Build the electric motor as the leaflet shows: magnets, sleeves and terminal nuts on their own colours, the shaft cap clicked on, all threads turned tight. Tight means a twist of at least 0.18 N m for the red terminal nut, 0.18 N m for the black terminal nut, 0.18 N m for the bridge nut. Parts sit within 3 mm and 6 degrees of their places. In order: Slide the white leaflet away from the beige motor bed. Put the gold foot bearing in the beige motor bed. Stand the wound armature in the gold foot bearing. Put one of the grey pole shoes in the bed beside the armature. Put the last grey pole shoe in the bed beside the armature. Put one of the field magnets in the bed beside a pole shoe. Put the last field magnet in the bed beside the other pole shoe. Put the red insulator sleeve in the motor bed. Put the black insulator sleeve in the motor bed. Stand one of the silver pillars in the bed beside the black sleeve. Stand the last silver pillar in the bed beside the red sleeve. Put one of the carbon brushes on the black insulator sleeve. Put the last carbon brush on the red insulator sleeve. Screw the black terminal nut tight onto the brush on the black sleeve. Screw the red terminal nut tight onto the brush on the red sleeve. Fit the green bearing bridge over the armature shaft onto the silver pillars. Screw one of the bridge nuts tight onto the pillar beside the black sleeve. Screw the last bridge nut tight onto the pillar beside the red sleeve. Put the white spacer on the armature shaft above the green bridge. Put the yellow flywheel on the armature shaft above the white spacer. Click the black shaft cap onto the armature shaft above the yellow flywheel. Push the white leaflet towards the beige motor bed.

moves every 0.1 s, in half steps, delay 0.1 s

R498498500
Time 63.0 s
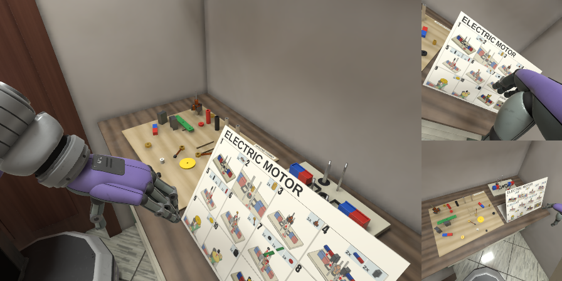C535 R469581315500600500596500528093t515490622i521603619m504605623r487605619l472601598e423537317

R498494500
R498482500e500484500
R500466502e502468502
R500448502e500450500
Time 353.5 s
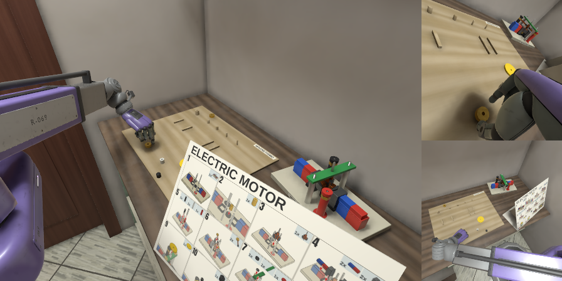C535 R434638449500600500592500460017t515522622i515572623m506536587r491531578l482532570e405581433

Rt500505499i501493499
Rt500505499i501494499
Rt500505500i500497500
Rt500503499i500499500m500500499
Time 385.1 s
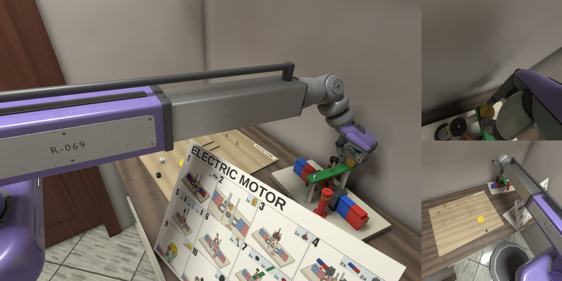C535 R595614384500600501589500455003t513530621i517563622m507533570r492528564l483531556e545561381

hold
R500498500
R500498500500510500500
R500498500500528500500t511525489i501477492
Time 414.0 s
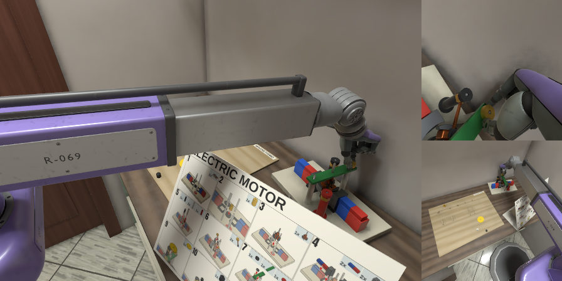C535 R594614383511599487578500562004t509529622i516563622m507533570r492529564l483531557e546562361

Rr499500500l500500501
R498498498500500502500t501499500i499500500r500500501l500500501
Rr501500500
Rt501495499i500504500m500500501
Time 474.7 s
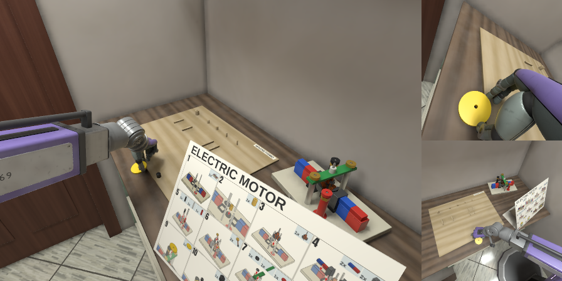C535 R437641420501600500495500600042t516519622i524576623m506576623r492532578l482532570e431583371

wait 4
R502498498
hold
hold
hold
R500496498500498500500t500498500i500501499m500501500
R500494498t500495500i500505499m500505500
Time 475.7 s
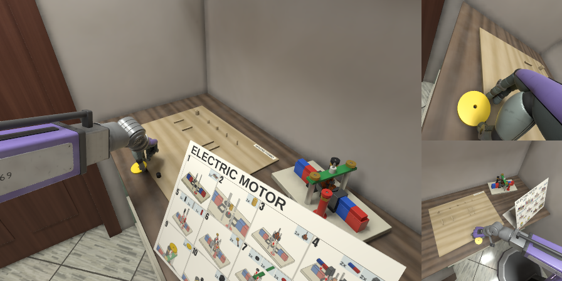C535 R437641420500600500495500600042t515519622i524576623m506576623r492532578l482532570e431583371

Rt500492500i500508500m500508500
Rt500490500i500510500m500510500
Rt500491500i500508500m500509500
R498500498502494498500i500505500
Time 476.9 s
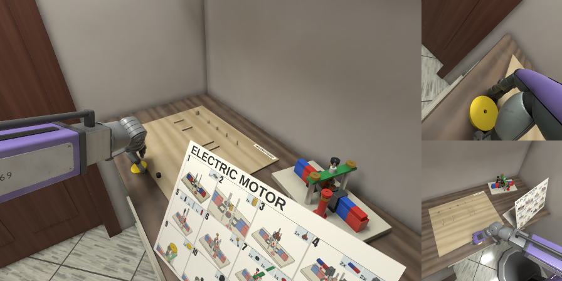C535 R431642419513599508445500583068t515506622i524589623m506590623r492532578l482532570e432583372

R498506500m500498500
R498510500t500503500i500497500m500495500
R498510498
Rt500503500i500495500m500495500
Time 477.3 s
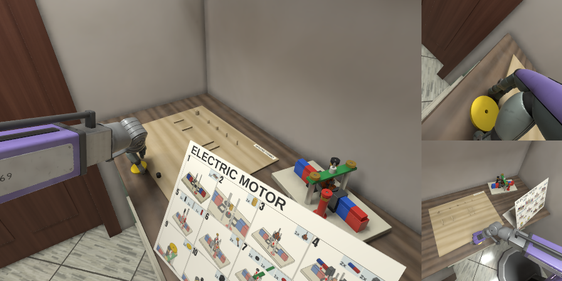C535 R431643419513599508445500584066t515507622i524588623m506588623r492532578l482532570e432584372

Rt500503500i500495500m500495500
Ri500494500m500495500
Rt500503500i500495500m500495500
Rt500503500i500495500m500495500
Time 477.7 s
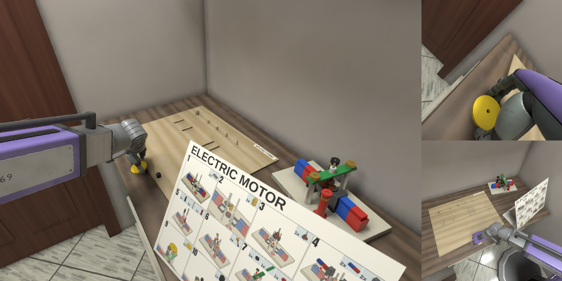C535 R431643419513599508445500584056t515511622i524582623m506581623r492532578l482532570e432585372

Rt500503500i500495500m500495500
Rt500499500i500495500m501500500
Rt500502500i500499500m500499500
Rt500507499i499498500m500496499r500499498l500500499
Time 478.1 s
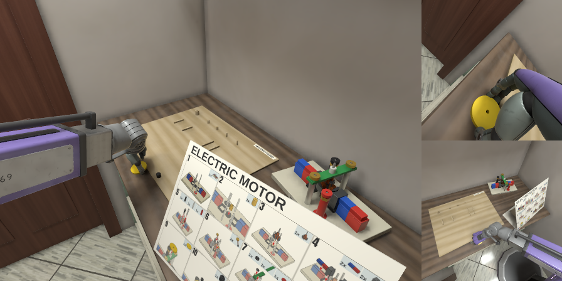C535 R431643419513599508445500584051t515512622i524577623m506579623r492532578l482532570e432585372

Rt501513499i499496500m500494499r500499496l501499496
R500486500t501513498i499494499m500493498
R500462500t501513498i500492499m500491498r500499496l502499496
R502436498500502500500r500499496l502500496
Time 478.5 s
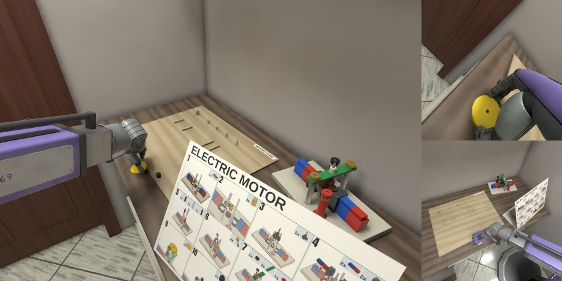C535 R431643419513599508445500584050t515514622i524578623m506579623r492531575l482532567e432584372

R507420495500504500500t500513498r500499496l501500496
R518416493500508500500r500499496l501499496
R531416490500514500500r500499496l500499496
R545420486500520502500r500499496
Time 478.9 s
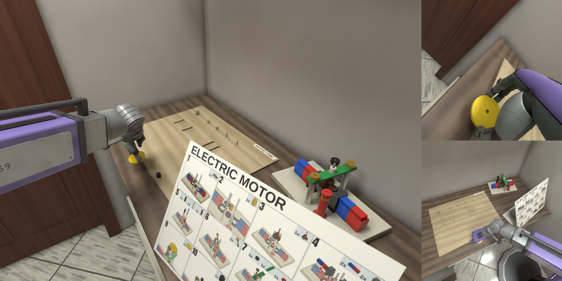C535 R432629418513599508447500585049t515513622i524577623m506578623r492530571l484531562e432573371

R561426481500528502500r500499496l500500498
R576434478500534502500r500500496l500501498
R584442476500540502500
R595450473499544504500r500500497
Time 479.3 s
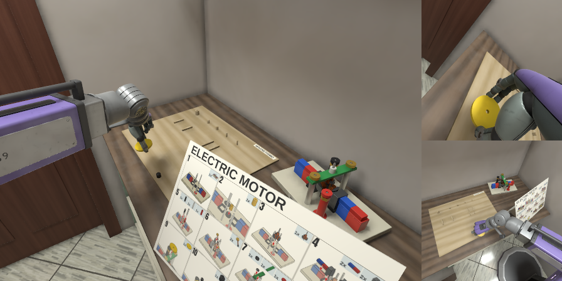C535 R443615415513599505462500593049t515513622i524577623m506578623r492528567l483531558e437562367

R601458471499546504500
R610466468497550504500m500492499r500500497
R614470467499552504500
R619476466499554504500
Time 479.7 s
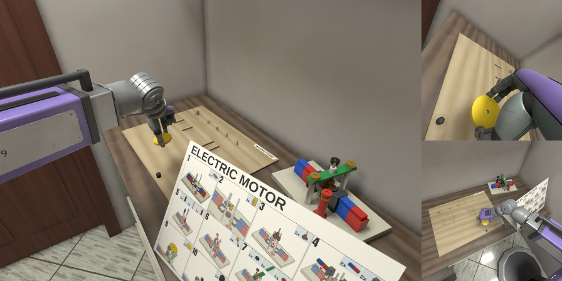C535 R462607410511599501491500600049t515513622i524577623m506578623r492528565l483531557e447555362

R623480465500556502500
R627486463500558502500
R629490464502560502500
R632494462502560502500
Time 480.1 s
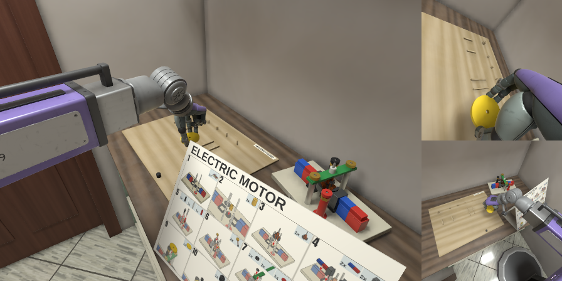C535 R485603404507600497527501596049t515513622i524577623m506578623r492529564l483531556e459552359

R634496461502562502500
R636498459502562502500
R638498459504564503500
R638498459504564503500
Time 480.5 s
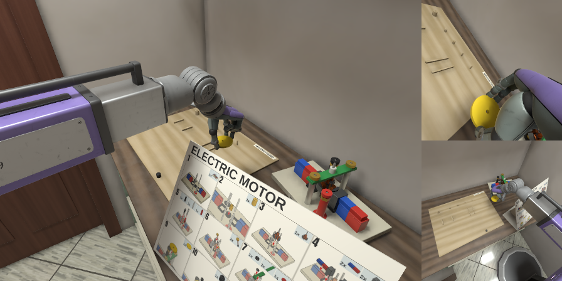C535 R510602397502600497563501578049t515513622i524577623m506578623r492529564l483531556e475551358

R641498458504564501500
R638500459504562501500
R638500459504564499500t502514498
R638500459504564499500
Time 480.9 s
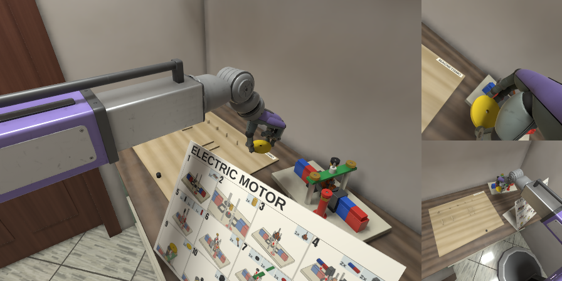C535 R536602389499600499589502546049t515513622i524577623m506578623r492529564l483531556e493551359

R641498458504564499500
R636498459504562499500
R628498462504560499500
R610500466502552498500
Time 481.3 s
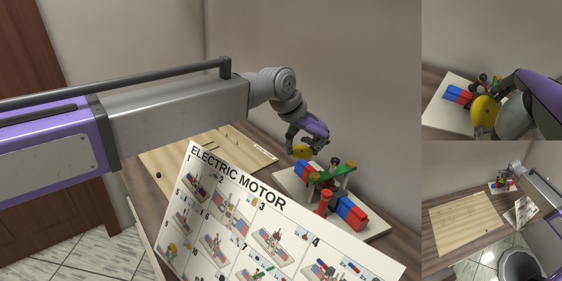C535 R562602382498600503600502506049t516513622i524577623m506578623r492529564l483531556e514551361

R585500474503540496500
R552500484501526496500
R524498492500512498500
R507498497
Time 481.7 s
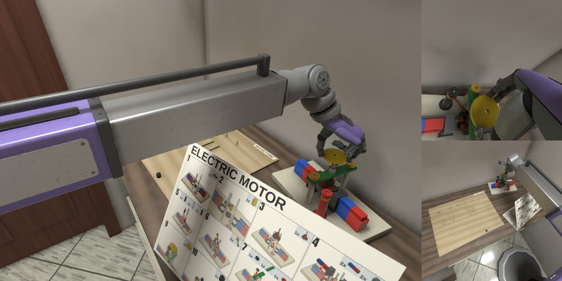C535 R580602377500600505598501478049t516513622i524577623m506578623r492529564l483531556e530551364

Rt500514497
hold
hold
hold
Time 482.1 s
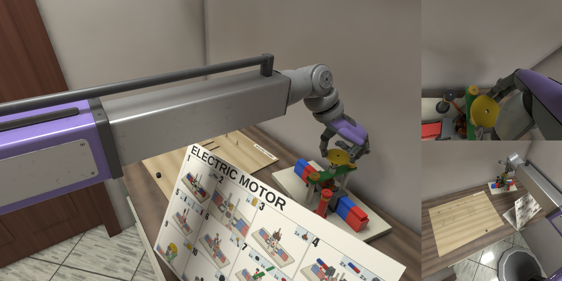C535 R581602376500600505597501476049t516514622i524577623m506578623r492529564l483531556e531552364

R498498500
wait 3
R496510497496500501500
R494522499493500503500
R496520499
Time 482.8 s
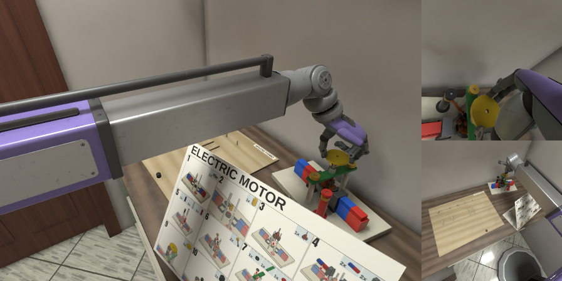C535 R580604376500600504597501477049t516514622i524577623m506578623r492529564l483531556e530552365

R498508498498500502500
hold
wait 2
R498500498
R498502498t499513498m500492498
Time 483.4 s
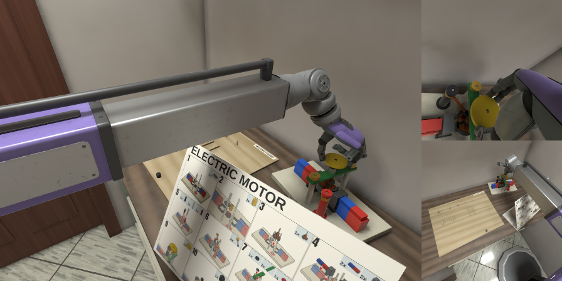C535 R580606376499600502597502477049t516514622i524577623m506578623r492529564l483531556e531554366

R498506498498502500500
R498506498
R498508498500500500500
R498508498
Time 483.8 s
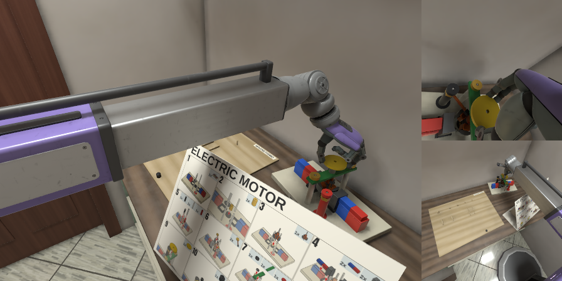C535 R580607376499600501597501476049t515514622i524577623m506578623r492529564l483531556e531555366

R500510498
R500512498
R498512498
R498510498
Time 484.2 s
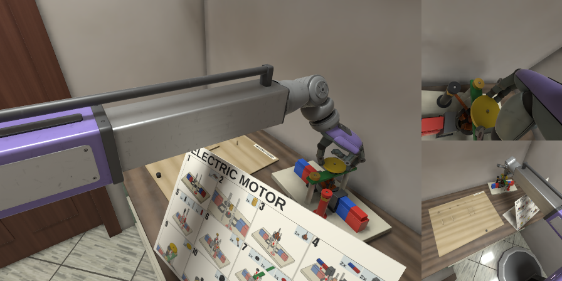C535 R580610376499600501597502476049t515514622i524577623m506578623r492529564l483531556e531557366

hold
hold
hold
Rt501509499i499495500m500494499r500500499
Rt500503500i500499500m500498500
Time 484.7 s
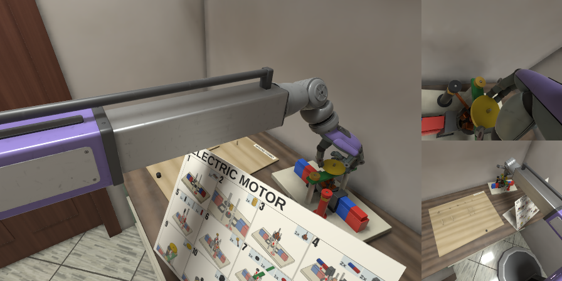C535 R580611376499600501597501476049t515514622i524577623m506578623r492529564l483531556e531559366

Rt500499500i500501500m500501500r499500500
Rr499500500
Rt500499500i500501500m500501500r500500499
Ri500501500m500501500r500500499
Rt500497500i500503500m500503500
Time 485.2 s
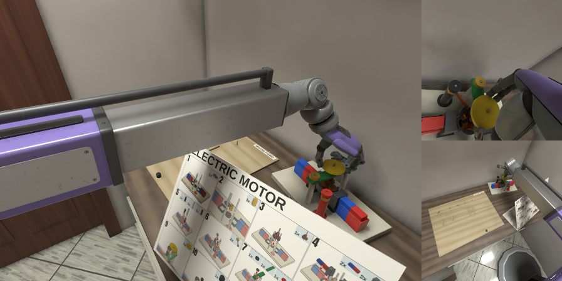C535 R580611376499600501597501476053t515512622i525579623m507580623r492529565l483531556e531559366

Rt500494500i500508500m500507500r500500503l500500502
Rt500494500i499509500m500508500r500501506l500499506
Rl500500510
Rt500499500r499503506l500500505
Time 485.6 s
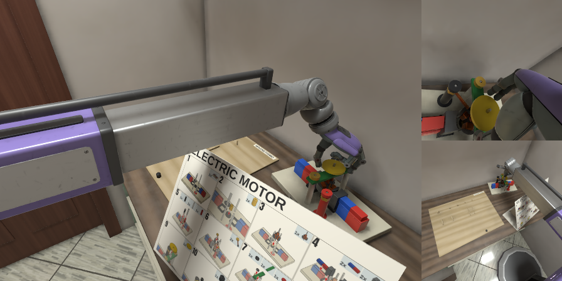C535 R580611376499600501597501476065t515507622i524586623m507587624r492529567l483531559e531559366

R498484498t500507499i500495500m500495499r499502508l499502509
R498462498t500510499i500491500m500491499l500502507
R479448502500498500500t500512500i500489500m500488500
R447454510i500489500m500489500
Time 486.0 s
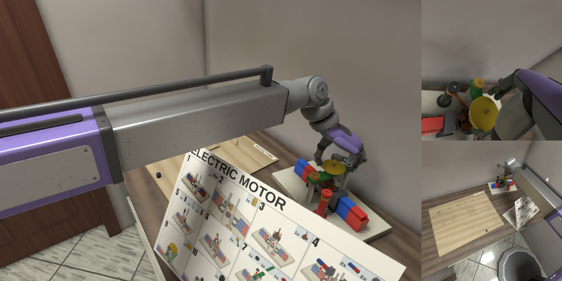C535 R580608376499600501597502476058t515511622i524584623m507584623r491531577l482532569e531556366

R415470518500496500500t500505500i500489500m500489500
R400482521500496500500t500504500i500495500m500495500
R392488524500496500500t500505500i500496500m500496500
R388492523500496500500t500506500
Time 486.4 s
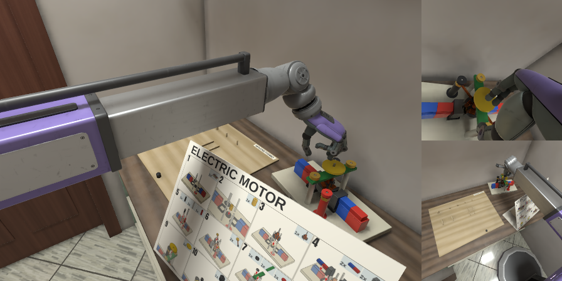C535 R567602379499600501598501478036t515520622i524571623m507571623r491531579l482532570e518551367

R383494524500494500500t500500499i500496499m500496499r500500499l501500500
R379494526t501505498i499495499m500495499r500499496l501499498
R375494527500494502500t500502500i500501500m499500500r500500499l500500501
R373496526t500504500i500500501m499500500l500500501
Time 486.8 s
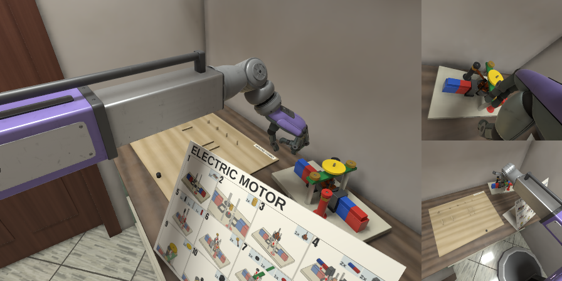C535 R545601384500600501598500481028t515524621i523567622m507567622r491531578l482532570e497550370

R371498526500494502500t500507499i500498500m500498499r500499497l501500498
R366498529500494500500t500500501i500501500m500502500r500500501l500501501
R362498528500494502500t500498501r500500501
R362502528500496502500
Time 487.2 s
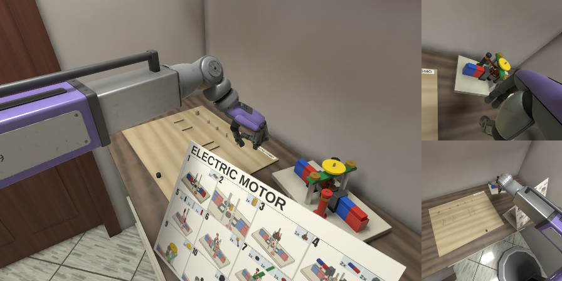C535 R520601390500600501599500485022t515530621i523566623m506566622r491531577l482532568e474550372

R364506529500494502500
R366510529
R370514528500494502500
R375522527
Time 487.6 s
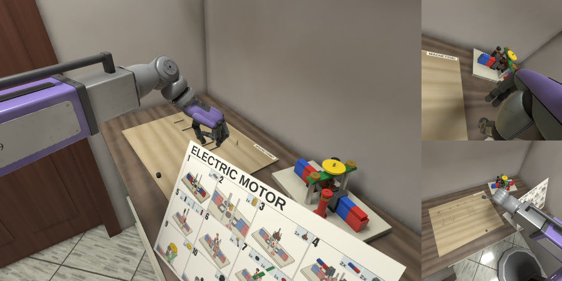C535 R494602396500600501599500488028t515526622i524569623m506569622r491531579l481533570e451551374

R379530526500494502500
R383540526500494502500
R392550522
R402562520500496502500
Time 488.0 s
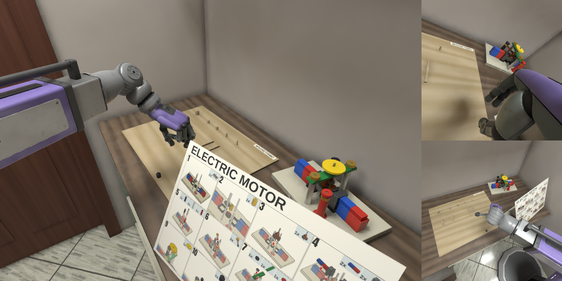C535 R471607401500600501600500491028t515526622i524569623m506569622r491531579l481533570e431555377

R419574517
R438586515
R458586508500498502500
R477572504
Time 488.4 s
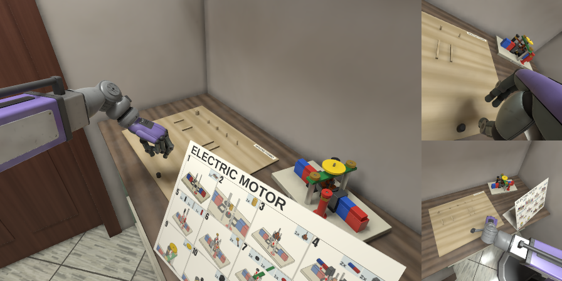C535 R455621405500600500600500493028t515526622i524569623m506569622r491531579l481533570e418567379

R492548500
hold
hold
hold
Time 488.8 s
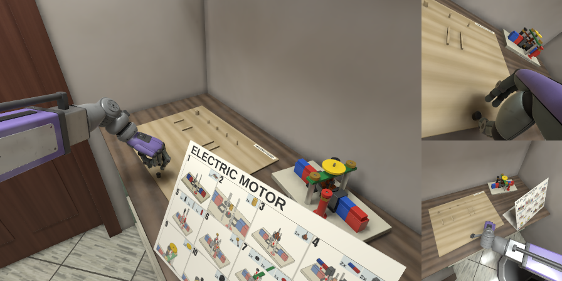C535 R451632406500600500600500494028t515526622i524569623m506569622r491531579l481533570e416575380

hold
hold
R501500496
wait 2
R502498498
hold
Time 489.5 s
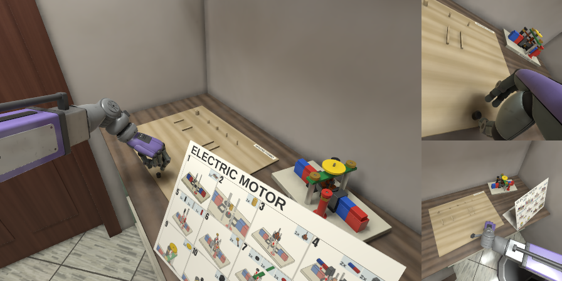C535 R451632405500600500600500494028t515526622i524569623m506569622r491531579l481533570e416575380

hold
R500516500
R500536500500500498500t500502500i500498500
R500546500t500506500i500495500m500496501
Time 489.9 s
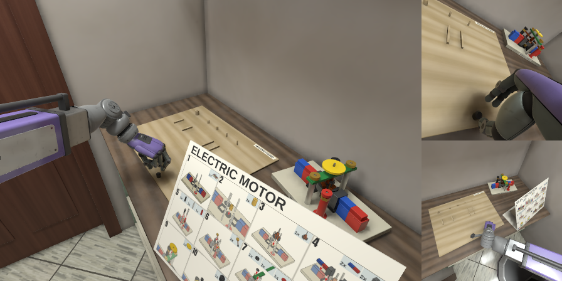C535 R452634405500600500600500494028t515526622i524569623m506569622r491531579l481533570e416576380

R500540500
R500524498t500505500i500495500m500496500
Rt500505500i500495500m500494500
R500500498t500504500i500495499m500494500
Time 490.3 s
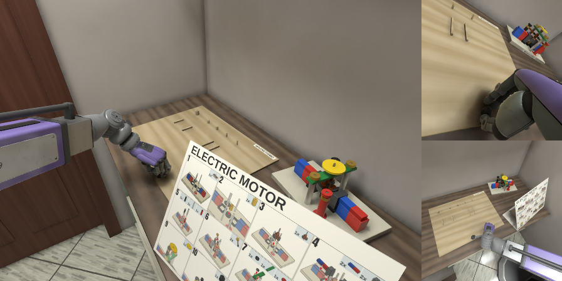C535 R452641406500600500600500494017t515533622i524563623m506565623r491531579l481533570e416583381

Rt500504500i500496499m500495500
Rt500499500i500501500m500494500
Rt500501500i500503501m500498500
Rt501509497i499499500m500496498r500500498l501500499
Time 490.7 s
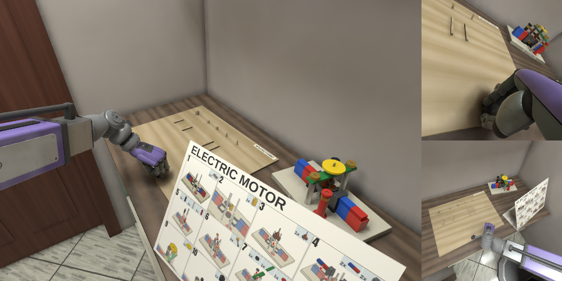C535 R452641406500600500600500494011t515534623i524561622m506559624r491531579l481533570e416583381

Rt501516494i499495499m500495497r500499496l501499496
Rt500510496i500497499m500496497l502499496
Rt500509496i500496499m500494497r500499496l502499496
Rt500510496i499495499m500492497r500499496l502500496
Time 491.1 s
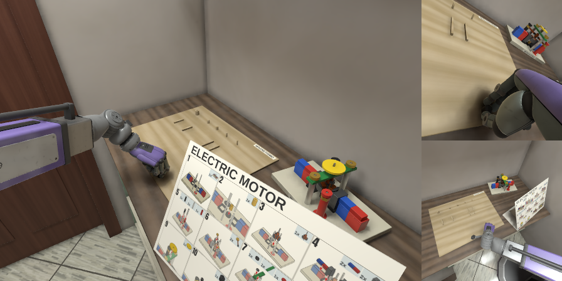C535 R452641406500600500600500494009t516537621i524562623m506560623r491531575l483532567e416583381

Rt501511496i499494499m500492497r500499496l501499496
Rr500499496l501499496
R500486498r500499496l500499496
R500462498i499496499r500499496
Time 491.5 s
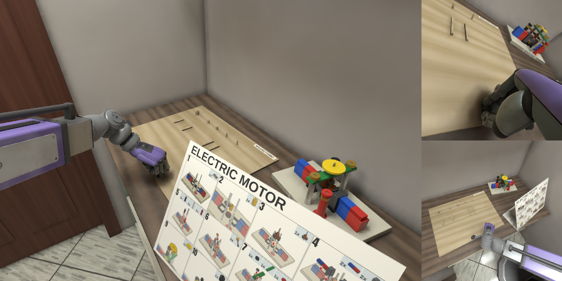C535 R452641406500600500600500494008t516537622i524560622m506559623r492529571l484530561e416583381

R505438497r500499496l500500498
R511422496r500499496l500501498
R522416494t501513495i499495499m499492496r500500496
R534414490t501515494i499494499m499491496
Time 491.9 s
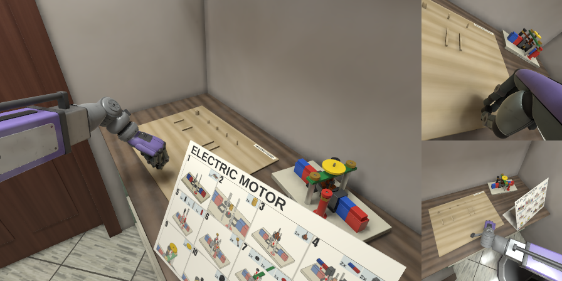C535 R453629405500600500600500494008t516537622i524561622m506559623r492528567l483531558e417575380

R547418487t501517493i499493498m499490495r500500497
R562424484r500500497
R577432480l501500500
R590440479m500491496r500501498
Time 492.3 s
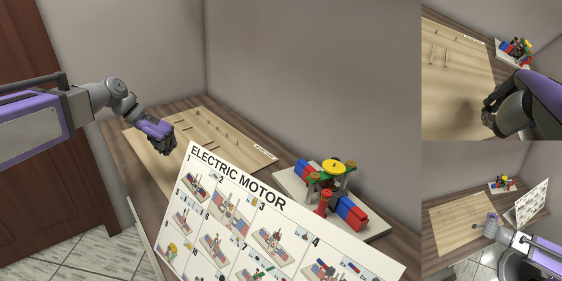C535 R463614403500600500600500494007t516537621i524561622m505558622r492528565l483531557e423562378

R598448476
R607458474
R613466473t500515494m500492496
R620474470t501516493i498492498m500491496
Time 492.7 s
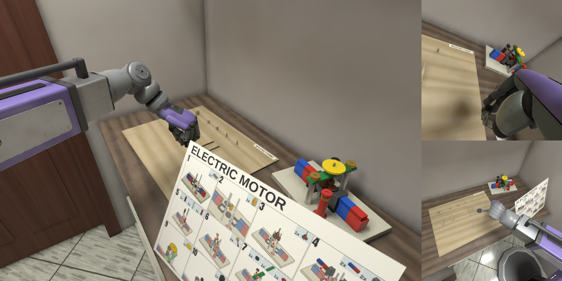C535 R481605399500600500600500494007t516538621i524561622m506558622r492529564l483531556e438554376

R624480469
R626486469
R630490468
R635494467
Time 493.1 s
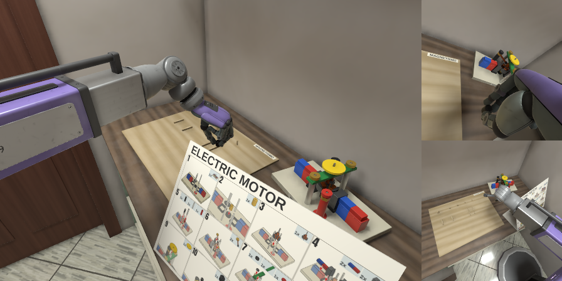C535 R505601394499600500600501494007t516538621i523561623m506559622r492529564l483531556e458550373

R635496467
R637498465
R639498466
R639500466
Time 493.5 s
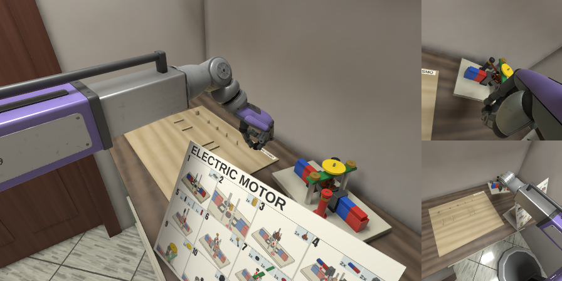C535 R531601388499600500600501494007t516538621i523561623m506559622r492529564l483531556e481550369

R639498468
R639498466
R637498467
R630500468
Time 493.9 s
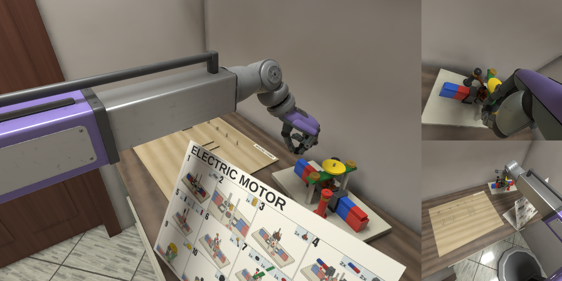C535 R558600381499600500600501494007t516538621i523561623m506559622r492529564l483531556e506550366

R613500473500502498500
R586500478
R551498488
R522498492
